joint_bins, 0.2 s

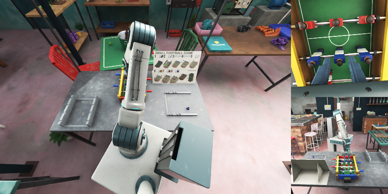R joints 80 47 25 104 -31 36 29, 303 -448 108, 0 0 -100, -91 -41 0, 35. Torso joints 592. Base. Head -67 56. Camera -49 84 811, 22 -51 -83, -92 -39 0

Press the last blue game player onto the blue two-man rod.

134 118 132 131 134 135 123 81 128 128 128 128 128 128
